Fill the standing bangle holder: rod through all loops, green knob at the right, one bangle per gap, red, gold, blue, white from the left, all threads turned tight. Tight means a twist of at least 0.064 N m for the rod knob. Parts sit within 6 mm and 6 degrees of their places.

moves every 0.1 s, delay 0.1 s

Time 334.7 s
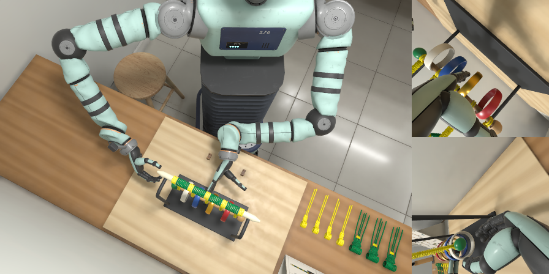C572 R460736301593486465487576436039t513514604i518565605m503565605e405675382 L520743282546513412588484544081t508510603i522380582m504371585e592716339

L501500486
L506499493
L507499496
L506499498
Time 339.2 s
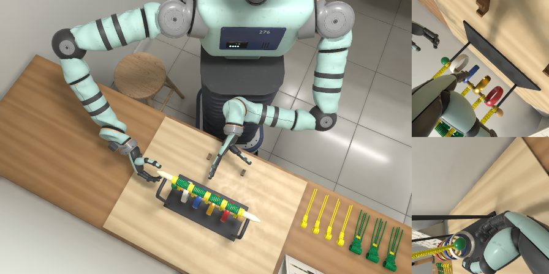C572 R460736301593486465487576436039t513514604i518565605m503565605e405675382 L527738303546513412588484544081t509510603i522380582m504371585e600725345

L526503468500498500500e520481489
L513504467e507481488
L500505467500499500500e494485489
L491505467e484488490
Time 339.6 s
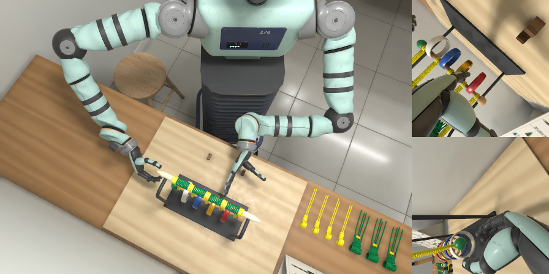C572 R461736301593486465487576436039t513514604i518565605m503565605e405675382 L537740289549512413587484546081t509510603i522380582m504371585e607718341

L487506468e479489491
L489505473e482490492
L494502480
L500501488
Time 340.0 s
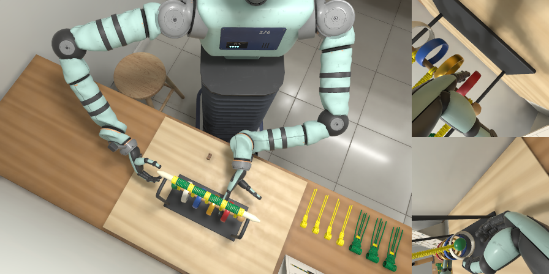C572 R460736301593486465487576436039t513514604i518565605m503565605e405675382 L532743274550512414586484547081t509510603i522380582m504371585e600713337

L505500495
L506499498
L504498500
hold
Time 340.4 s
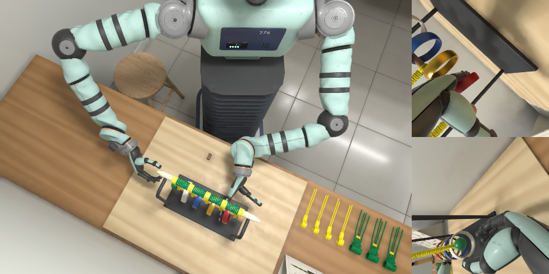C572 R460736301593486465487576436039t513514604i518565605m503565605e405675382 L533744270549512414587484547081t509510603i522380582m504371585e600712336

hold
L499498504
L498497509
L503495518
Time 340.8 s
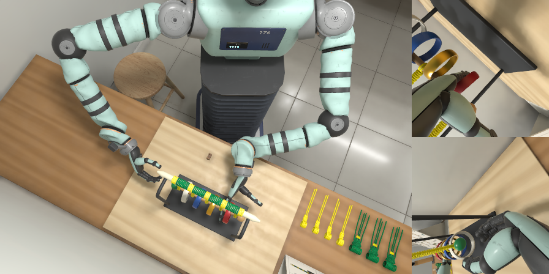C572 R460736301593486465487576436039t513514604i518565605m503565605e405675382 L533744271549512414587484547081t509510603i522380582m504371585e600712336

L508493526
L513491532e517507507
L515491536e517509508
L505492535e507513509
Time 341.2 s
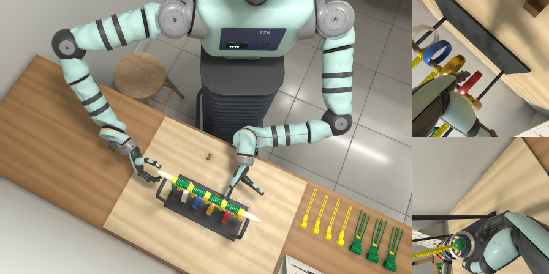C572 R460736301593486465487576436039t513514604i518565605m503565605e405675382 L536742281549513413587484546081t509510603i522380582m504371585e606715339

L492494530e493515508
L479497519e479511505
L472500506e471506501
L474503490e472497496
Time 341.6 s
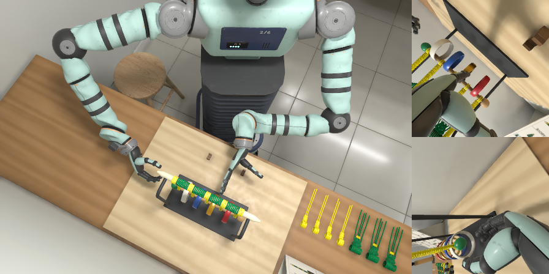C572 R461736301593486465487576436039t513514604i518565605m503565605e405675382 L534740293548513413587484546081t509510603i522380582m504371585e604720342

L479505477
L483505470
L487505470
L494504477
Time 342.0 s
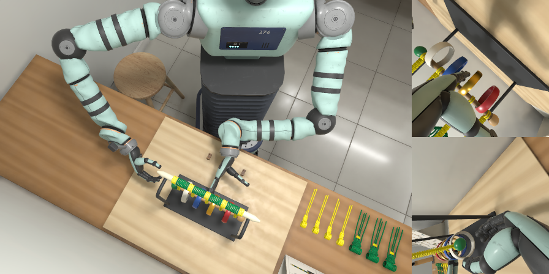C572 R460736301593486465487576436039t513514604i518565605m503565605e405675382 L522742284550512414586484548081t509510603i522380582m504371585e592718340

L499502485
L504499491
L507498496
L506499499
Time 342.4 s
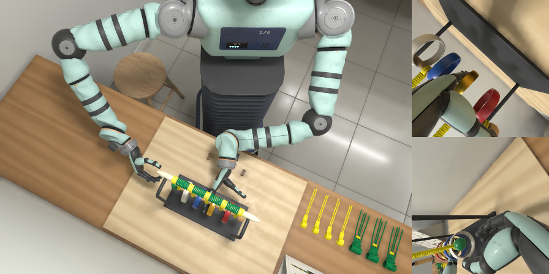C572 R460736301593486465487576436039t513514604i518565605m503565605e405675382 L521744276549512414587484547081t509510603i522380582m504371585e589715338

L504499499
L501498500
L499498502
L499497507
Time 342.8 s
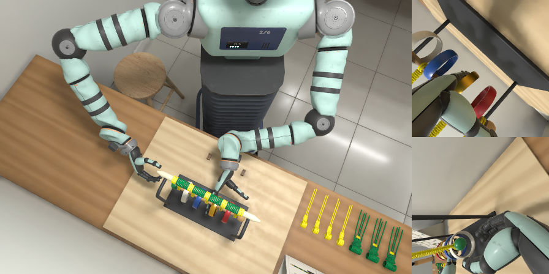C572 R460736301593486465487576436039t513514604i518565605m503565605e405675382 L522744276549512414587484547081t509510603i522380582m504371585e590715338

L500496513e501501500
L506494521
L512492529
L515491533
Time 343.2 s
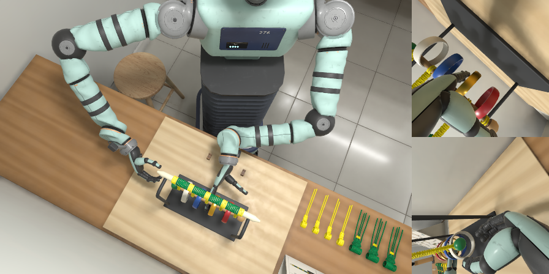C572 R460736301593486465487576436039t513514604i518565605m503565605e405675382 L522743281549513414587484547081t509510603i522380582m504371585e592716338

L517491533
L513493526e512509507
L509495517e506505504
L505497509
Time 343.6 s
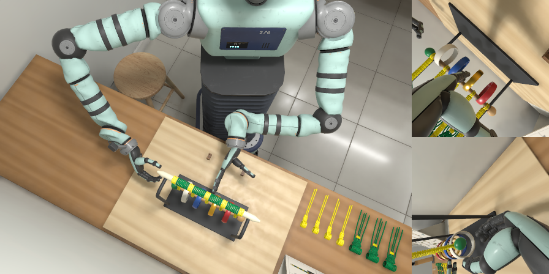C572 R460736301593486465487576436039t513514604i518565605m503565605e405675382 L528740294548513413587484546081t509510603i522380582m504371585e600721342

hold
L501498501
hold
L500498502
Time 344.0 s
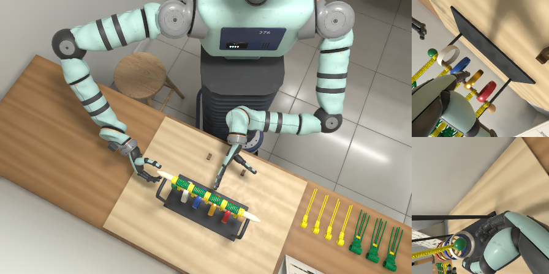C572 R460736301593486465487576436039t513514604i518565605m503565605e405675382 L529739296549512414587484547081t509510603i522380582m504371585e601722343

L494498505
L487499507
L478499508
L472500506
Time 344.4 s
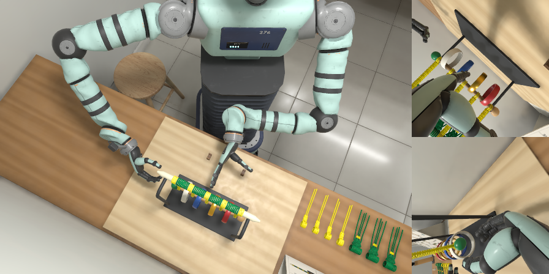C572 R460736301593486465487576436039t513514604i518565605m503565605e405675382 L525739298549512414587484547081t509510603i522380582m504371585e597723343

L472502495e471494498
L476504483e475487493
L481505474e478484492
L485506469e480483492
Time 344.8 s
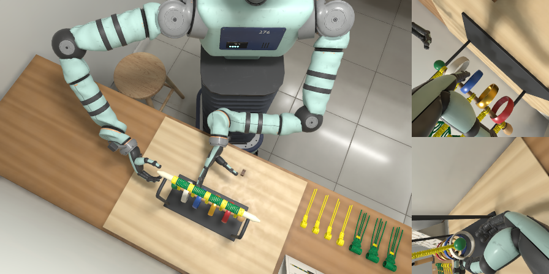C572 R460736301593486465487576436039t513514604i518565605m503565605e405675382 L514741295549512414587484547081t509510603i522380582m504371585e585722343

L491504473
L497502480
L502500488
L506499494
